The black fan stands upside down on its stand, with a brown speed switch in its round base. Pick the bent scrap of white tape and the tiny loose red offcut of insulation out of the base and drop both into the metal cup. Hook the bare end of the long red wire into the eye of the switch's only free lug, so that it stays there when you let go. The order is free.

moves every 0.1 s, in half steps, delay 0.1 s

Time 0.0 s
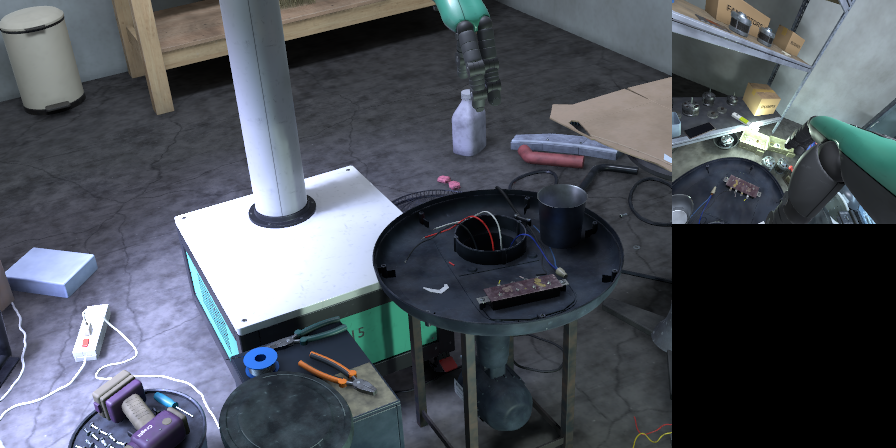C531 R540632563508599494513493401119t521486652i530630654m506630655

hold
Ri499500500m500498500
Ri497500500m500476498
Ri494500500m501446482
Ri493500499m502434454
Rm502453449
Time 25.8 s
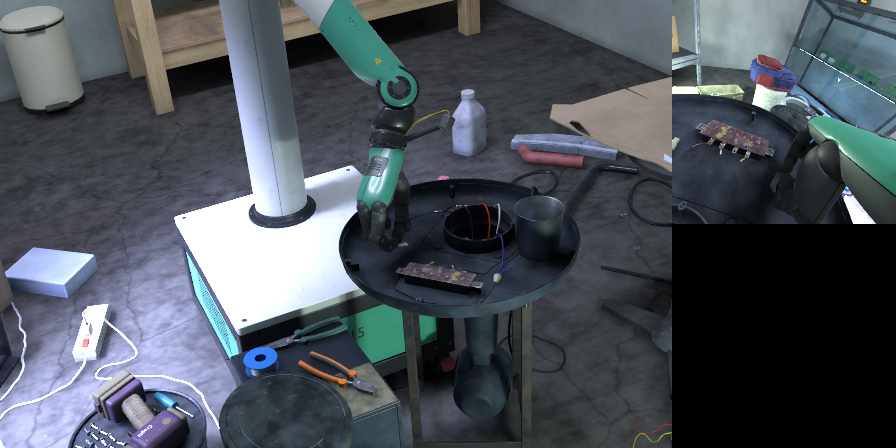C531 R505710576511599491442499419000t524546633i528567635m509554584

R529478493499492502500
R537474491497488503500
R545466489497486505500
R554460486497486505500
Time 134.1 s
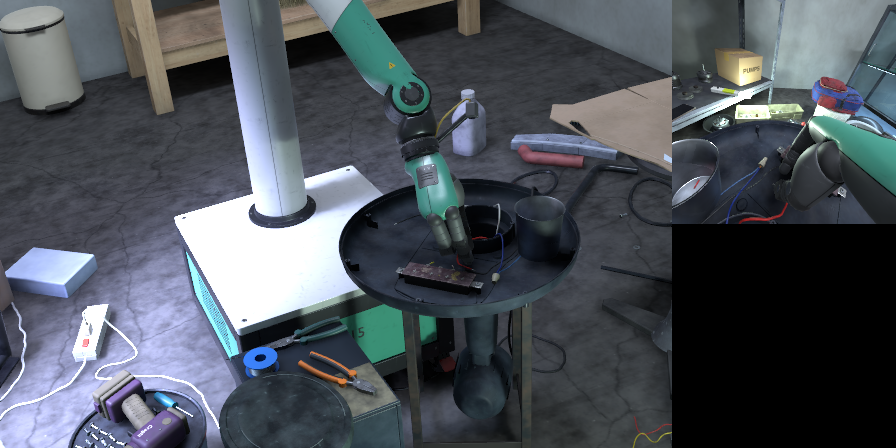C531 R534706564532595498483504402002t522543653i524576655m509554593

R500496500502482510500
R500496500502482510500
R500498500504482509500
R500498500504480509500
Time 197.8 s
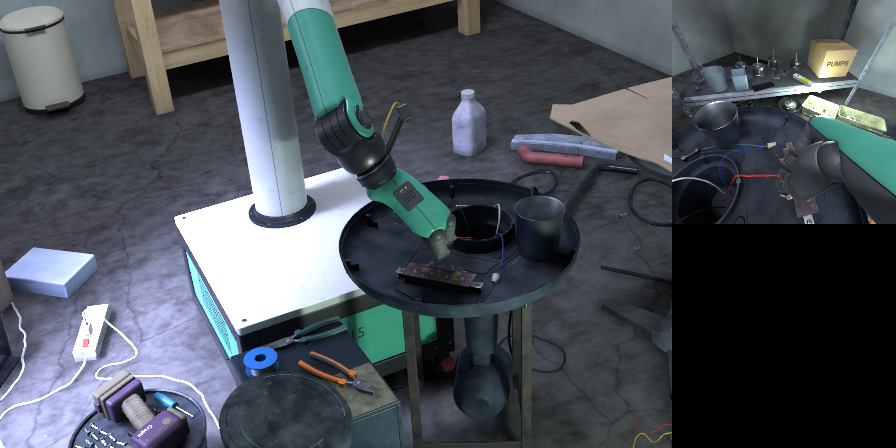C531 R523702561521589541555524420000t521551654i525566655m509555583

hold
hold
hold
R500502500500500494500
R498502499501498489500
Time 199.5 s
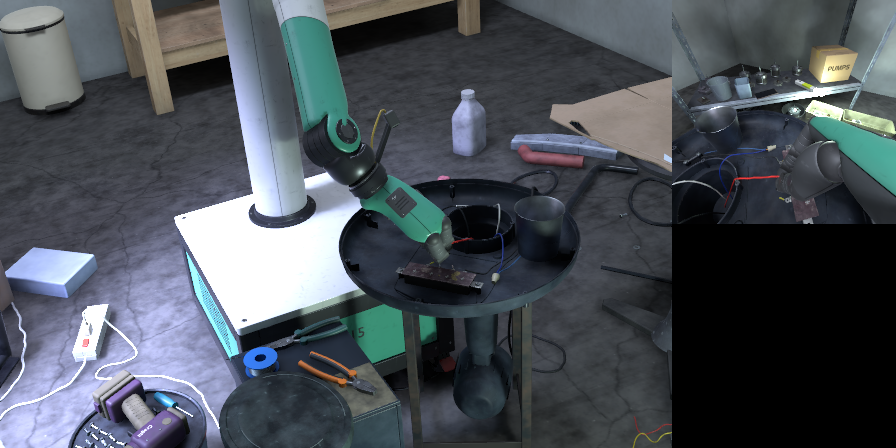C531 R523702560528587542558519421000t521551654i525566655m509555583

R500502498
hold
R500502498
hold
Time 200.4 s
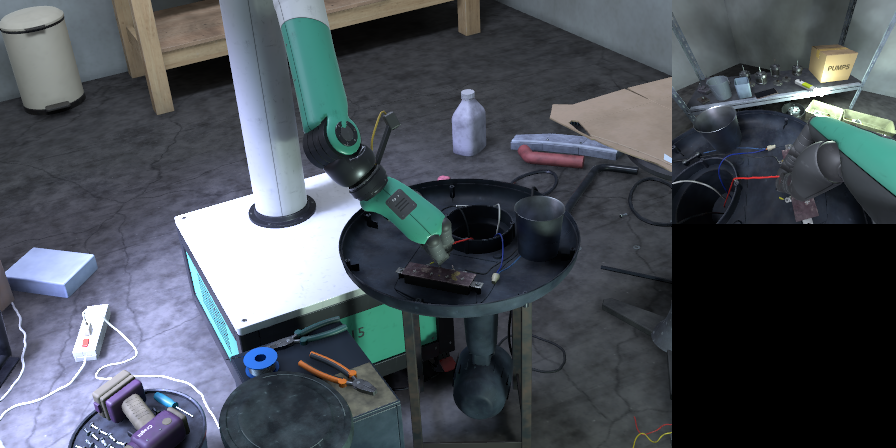C531 R523703560528587541558519421000t521551654i525566655m509555583

R500502500
hold
hold
hold
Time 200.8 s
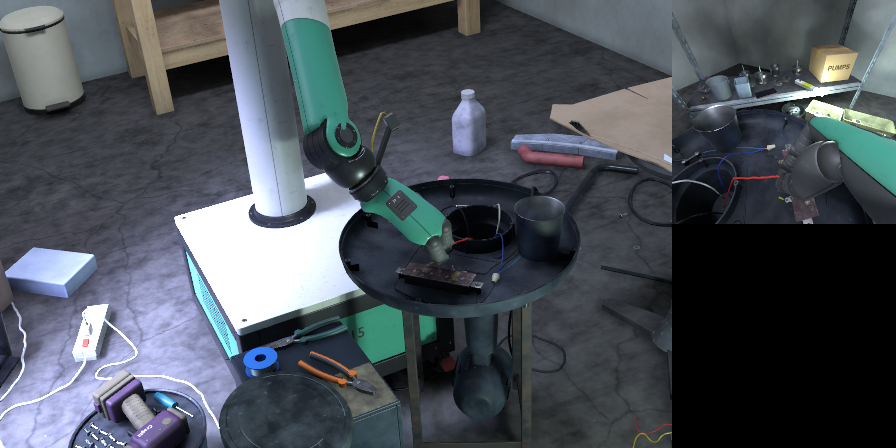C531 R523704560528587542558519421000t521551654i525566655m509555583

R500502500
hold
R500502500
hold
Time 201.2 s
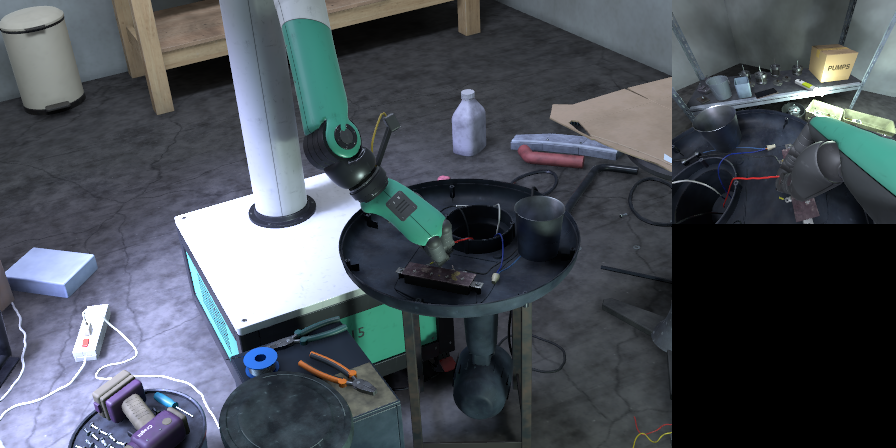C531 R523704560528586542558519421000t521551654i525566655m509555583

R498502500
R499502502
hold
hold
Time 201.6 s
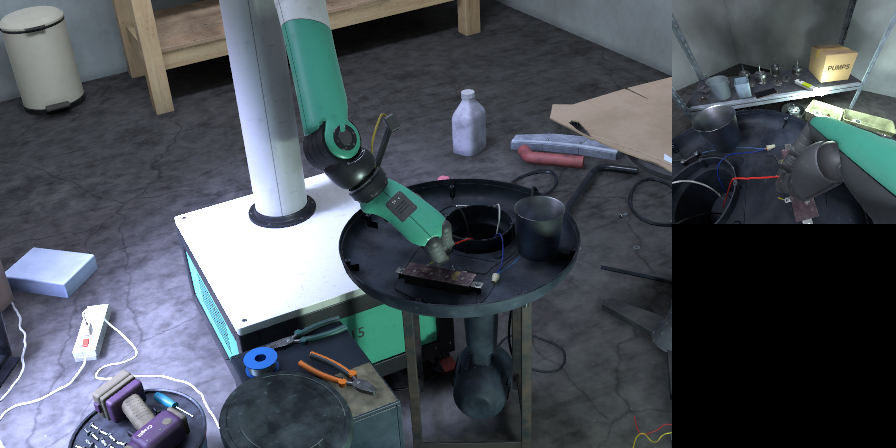C531 R523704560528586541558519421000t521551654i525566655m509555583

R499502502
R499504502
R499504502
hold
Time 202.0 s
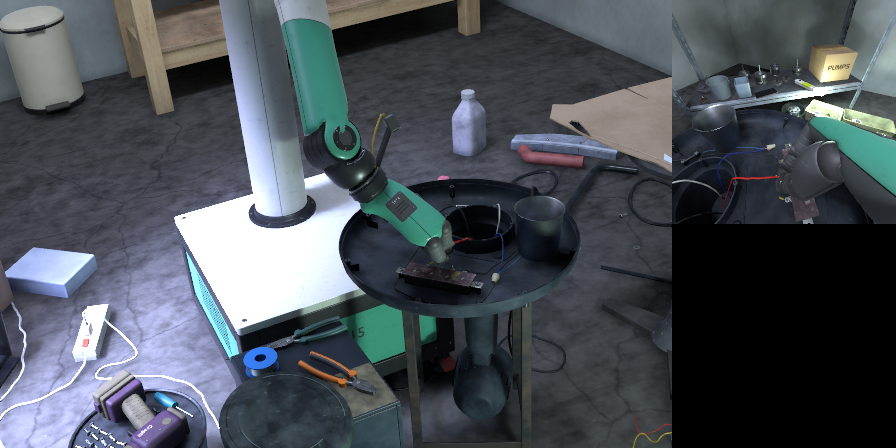C531 R523704560528587541558519421000t521551654i525566655m509555583

R497504505
hold
hold
R499504502500500502500
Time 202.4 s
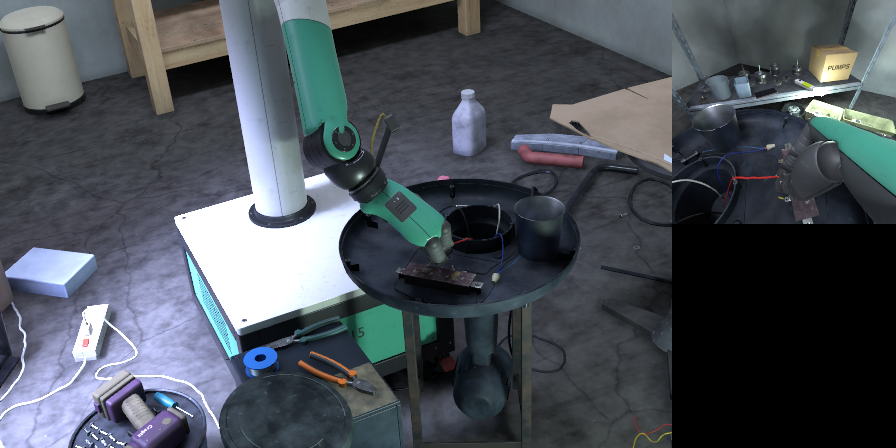C531 R522704560528587541558519421000t521550654i525566655m509555583

hold
hold
R499502504
R501500504
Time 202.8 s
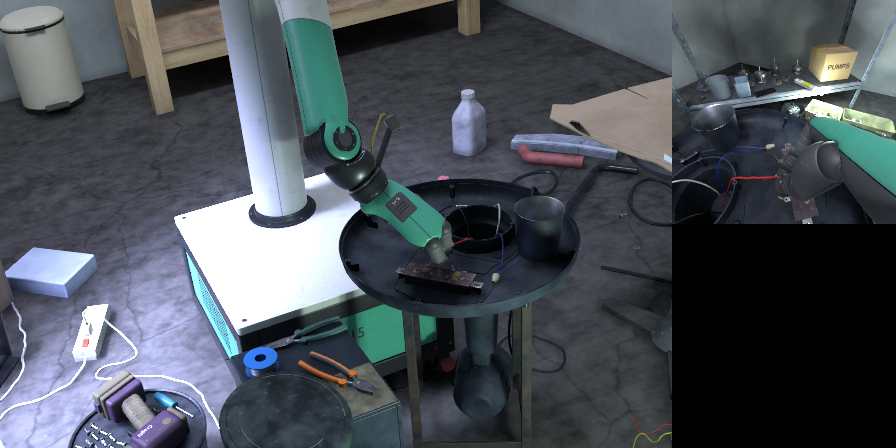C531 R522704560528587542558520421000t521550654i525566655m509555583

hold
R499500502
hold
hold
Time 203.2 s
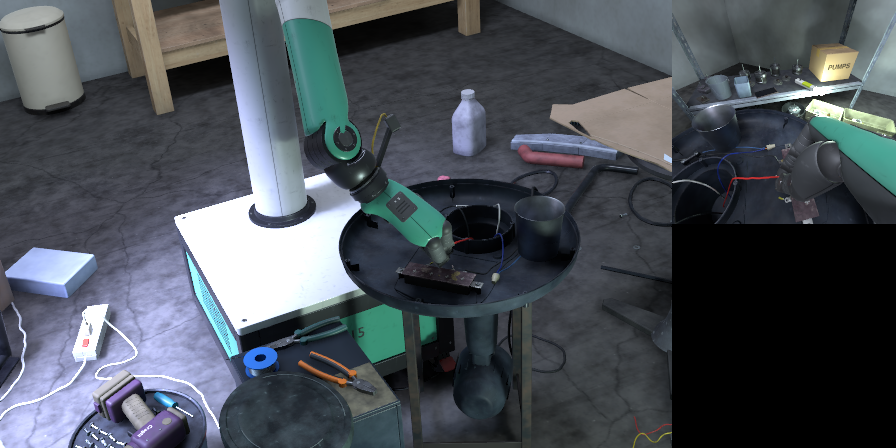C531 R523704560528586542558520421000t521550654i525566655m509555583

R501498504
hold
R499498504498500500500
R499498502
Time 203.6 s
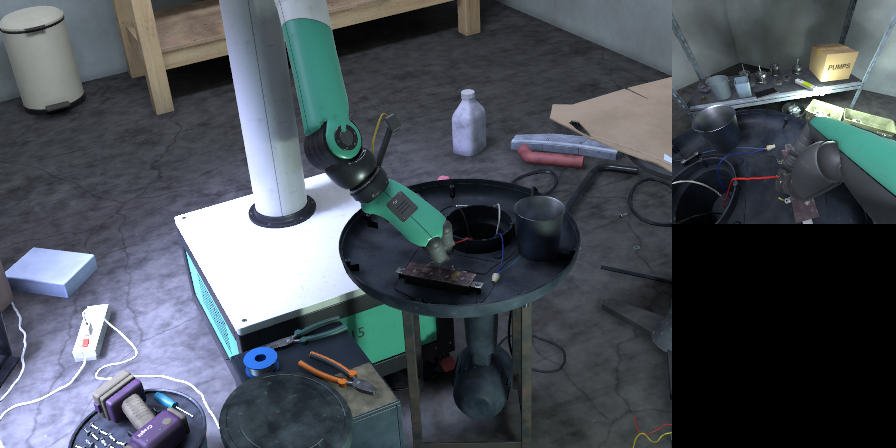C531 R523704561527587542558520421000t521551654i525566655m509555583

hold
hold
R500498500
hold
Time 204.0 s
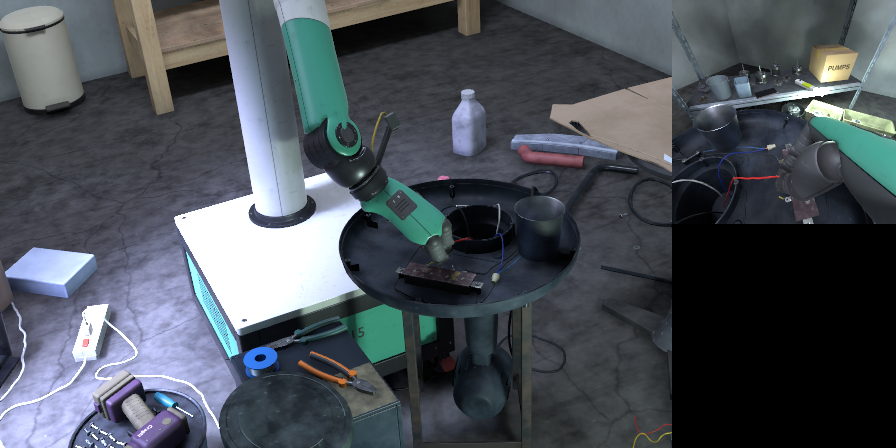C531 R523704560528587541558519421000t521551654i525566655m509555583

R500498500
hold
hold
hold
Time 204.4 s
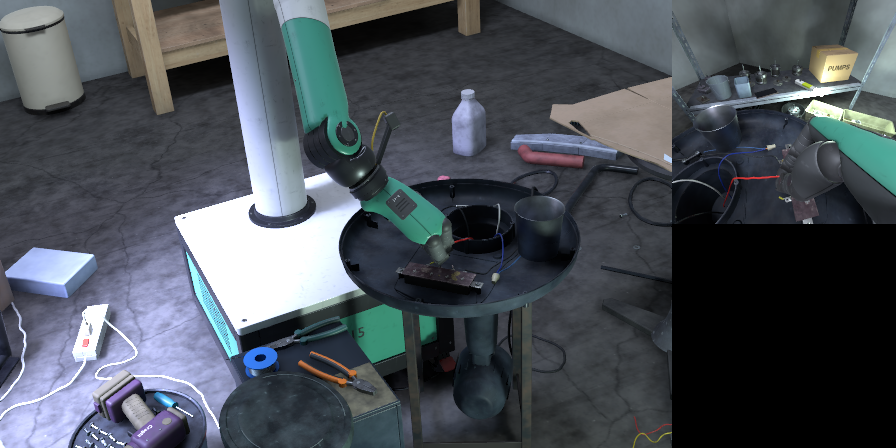C531 R523703560528587541558519421000t521551654i525566655m509555583

R500498500
R500496500
hold
hold
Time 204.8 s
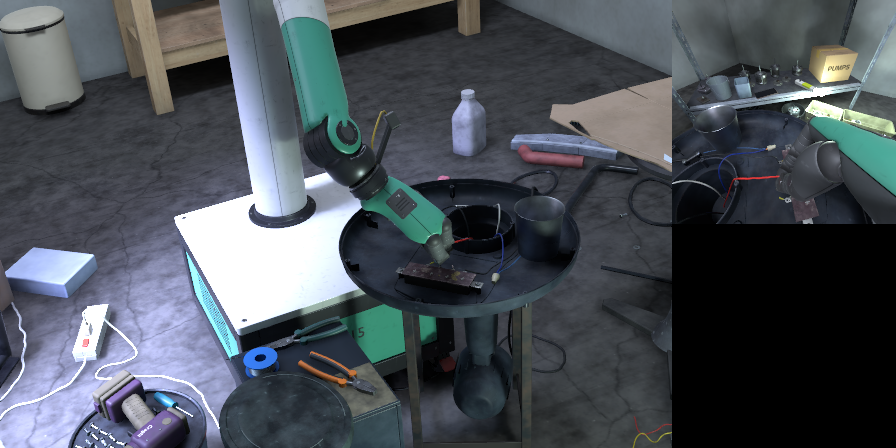C531 R523703561528587541558519421000t521551654i525566655m509555583

hold
hold
R500496500
R500490502
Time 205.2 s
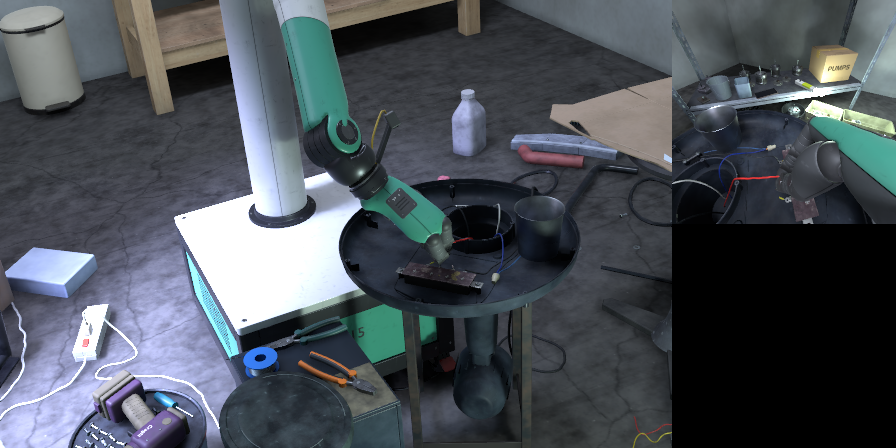C531 R523703560528587541558519421000t521551654i525567655m509555583

R501488504
R501486506
R503488505
hold
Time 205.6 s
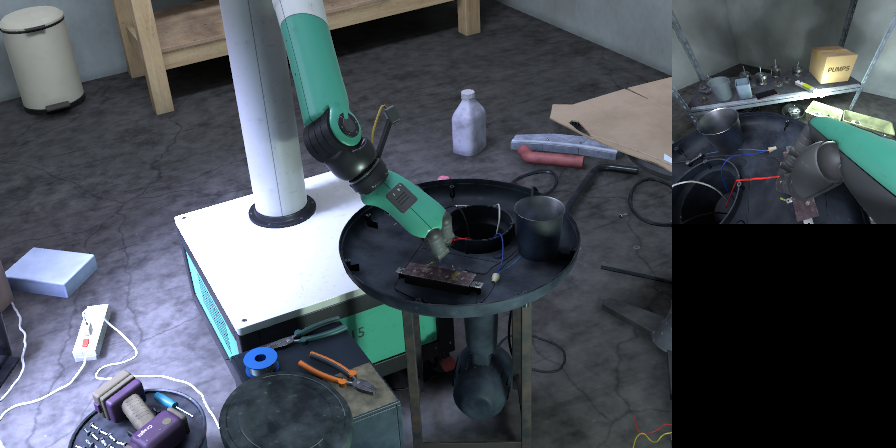C531 R523700561528587541558519421000t521551654i525567655m509555583

hold
R498502499
R497506497
R497508495
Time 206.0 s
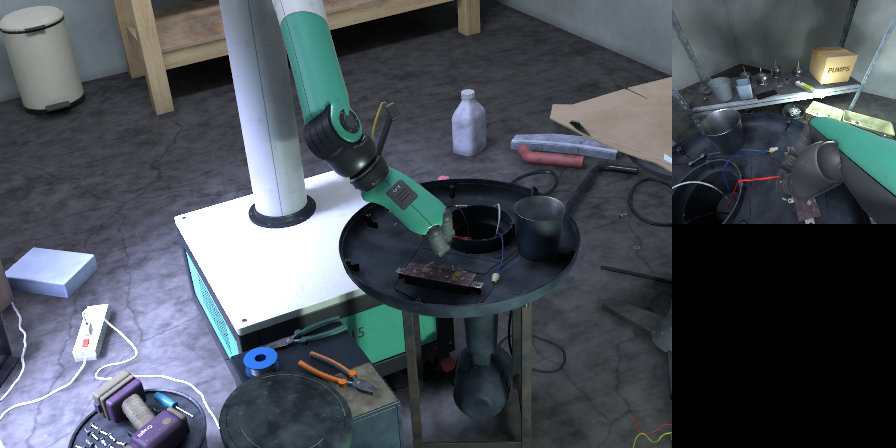C531 R523700561528587541558519421000t521551654i525567655m509555583

R497508495
R499508494
R500506498
R500502498
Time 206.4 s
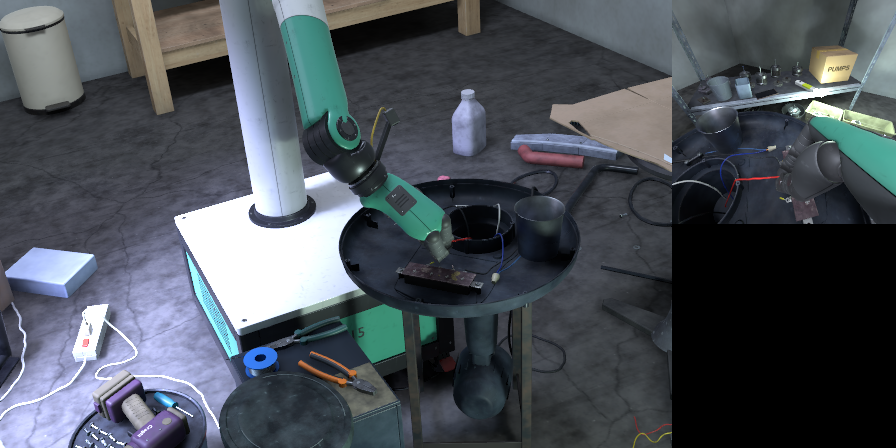C531 R523702560528587541558519421000t521551654i525567655m509555583

hold
hold
hold
R502502500
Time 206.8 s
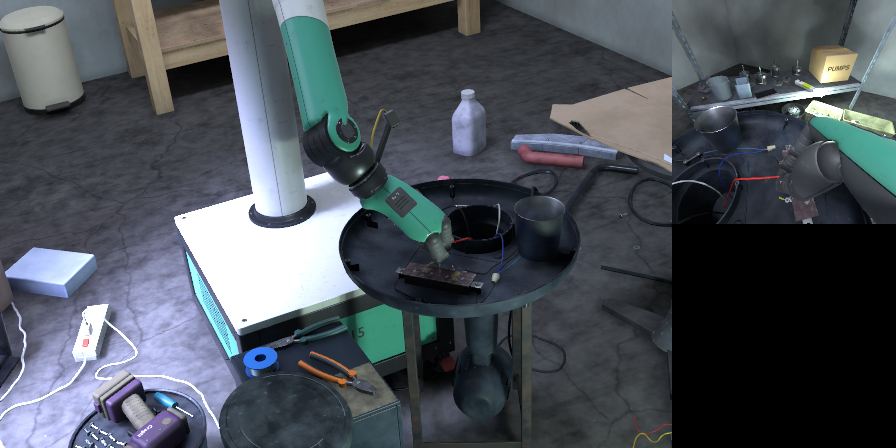C531 R523702560528587541558519421000t521551654i525567655m509555583

hold
R500502500
R500504500
R500504500
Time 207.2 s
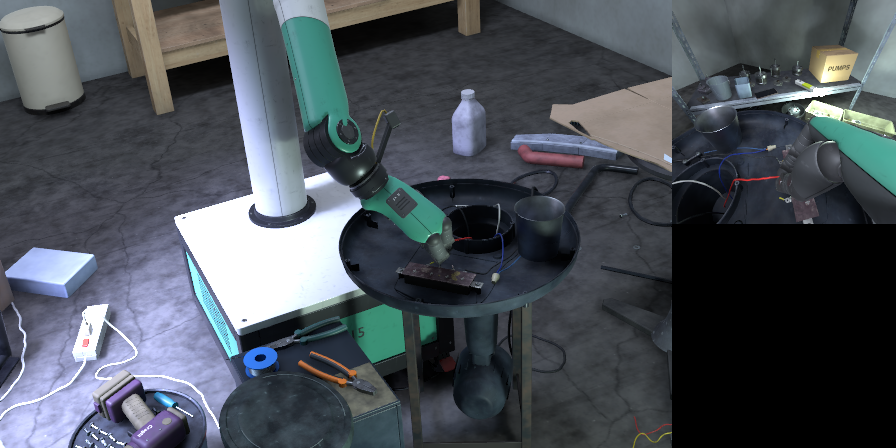C531 R523703561528587541558519421000t521551654i525567655m509555583

R500504500
R499504502
R500504500
R499504502
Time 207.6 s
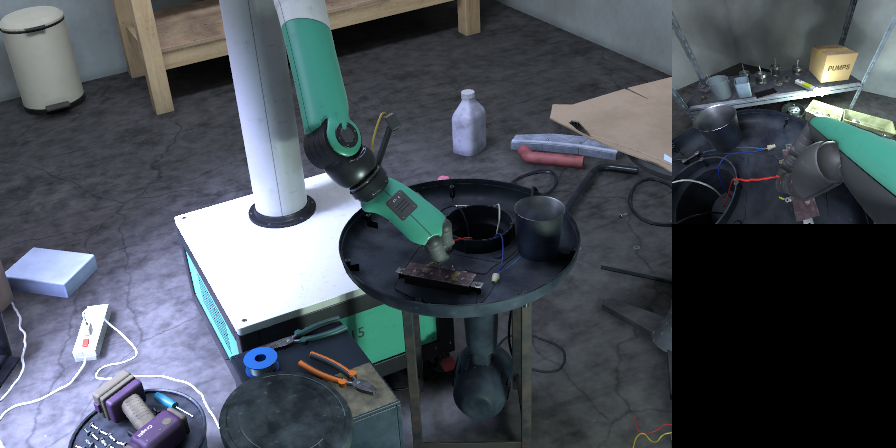C531 R523704561528587541558519421000t521551654i525567655m509555583

R498504500
hold
hold
hold
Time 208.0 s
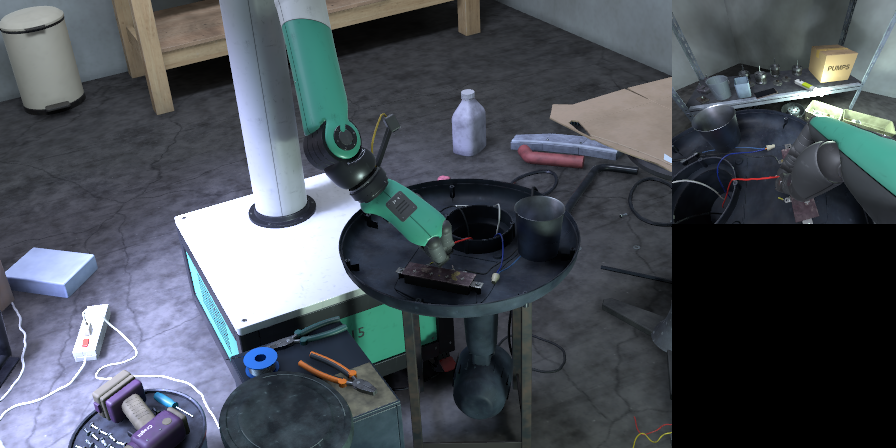C531 R523704560528587541558519421000t521551654i525567655m509555583

hold
R499502504
R499500504
hold
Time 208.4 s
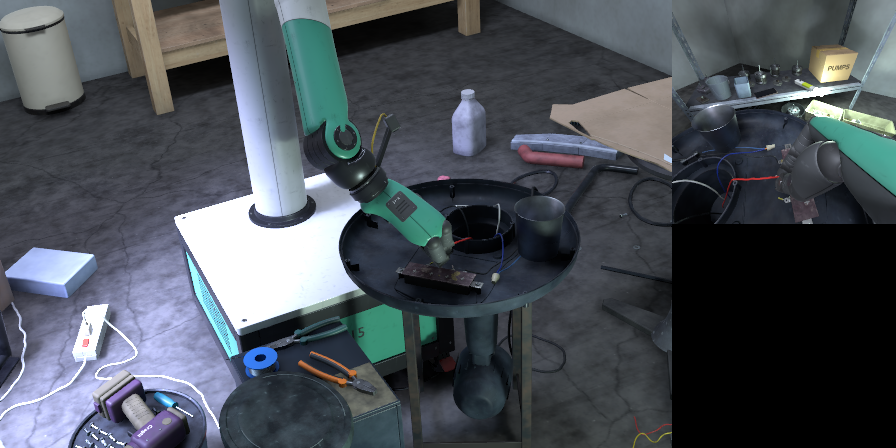C531 R523704560528587541558519421000t521551654i525567655m509555583

R501500504
hold
R500500502
hold
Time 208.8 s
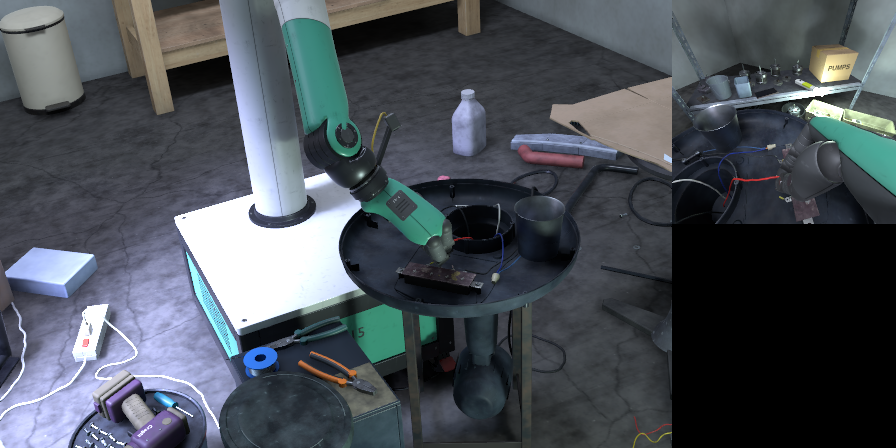C531 R523704561528587541558519421000t521551654i525567655m509555583

hold
hold
Rt500504499i500497499m500499502
Rt500496499i500504499m500499506
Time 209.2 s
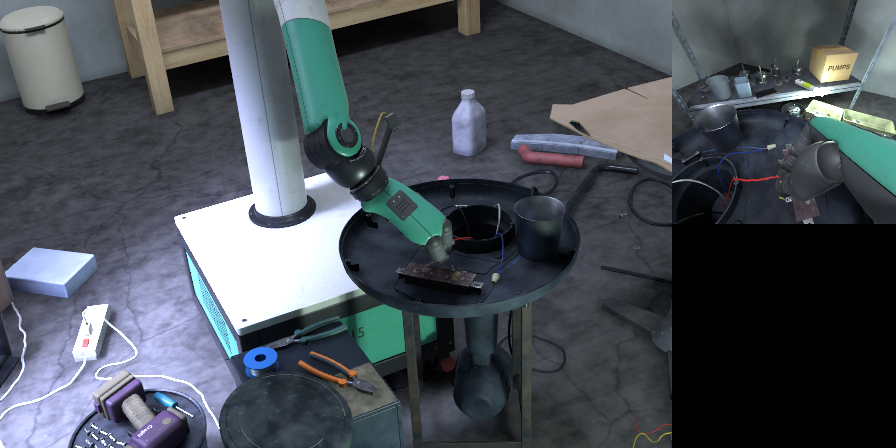C531 R523704560528587541558519421000t521551654i525567655m509555583

Rt500490500i498511501m500500507
Rt501489499i499511500m500500507
Ri499506500
Rt500497500i500501499
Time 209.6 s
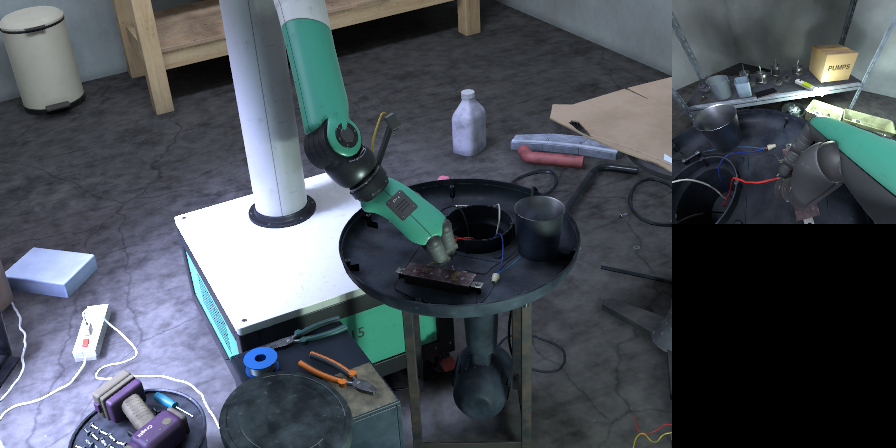C531 R523704561528587541558519421004t522541653i523577656m509554592

Ri500499499
Ri500499500
hold
hold
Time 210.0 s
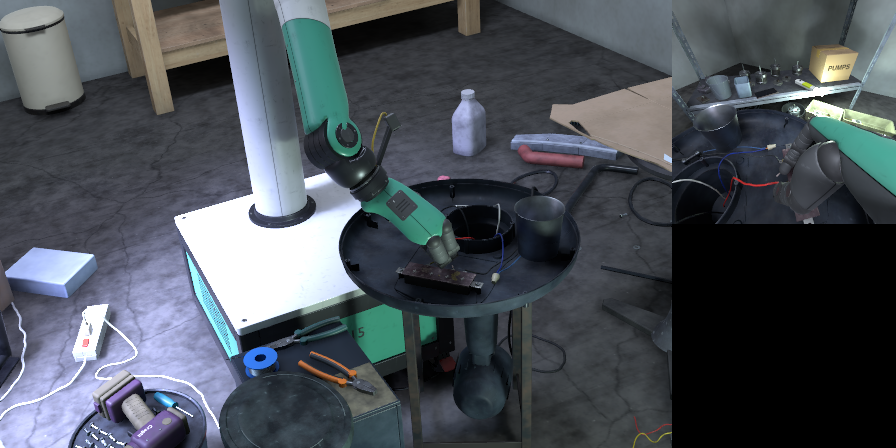C531 R523704561528587541558519421005t521540653i524576655m509554593

hold
hold
Rt500498500i500502500
Rt500493500i499508500
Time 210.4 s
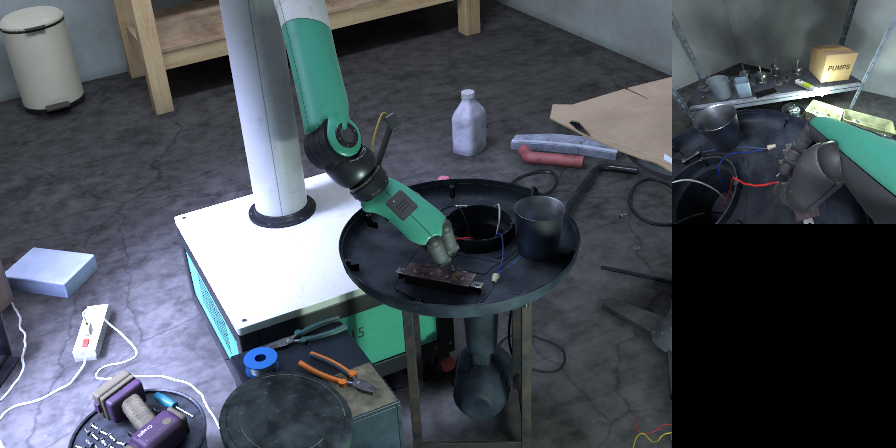C531 R523704560528587541558519421005t521540653i524576655m509554593

Rt500493500
hold
hold
hold
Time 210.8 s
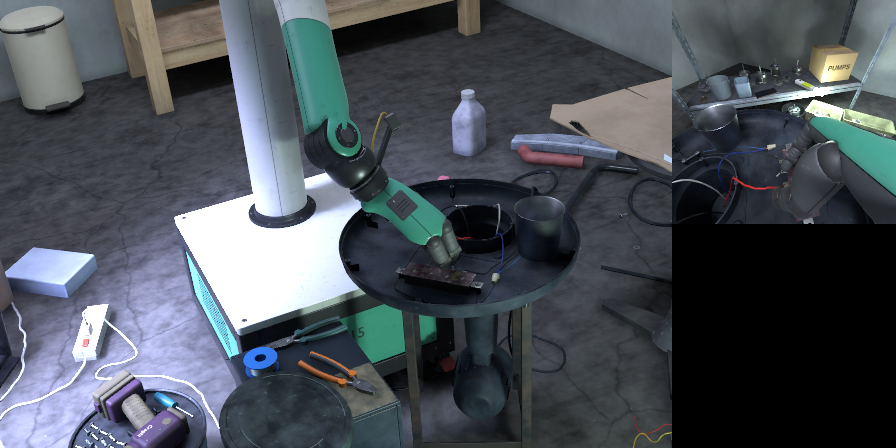C531 R523704560528587541558519421016t521533653i523583655m509554593

hold
hold
hold
hold
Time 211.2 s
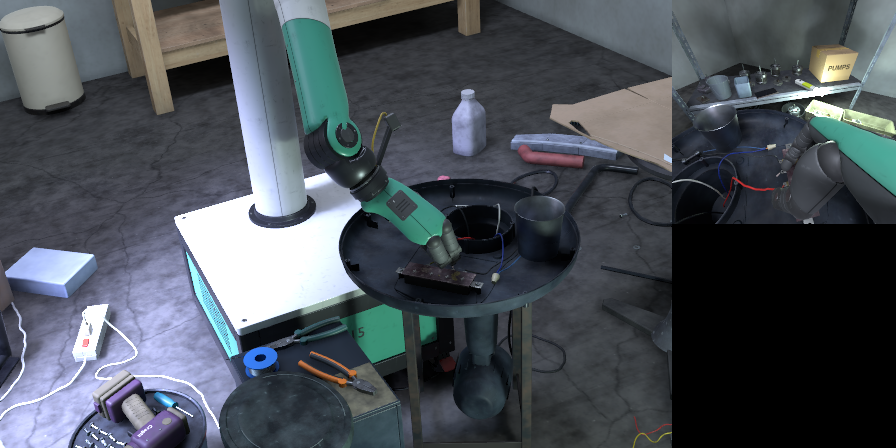C531 R523704561528587541558519421016t521533653i523584655m509554593

R500492500
R500484498
R498482500
R500484498
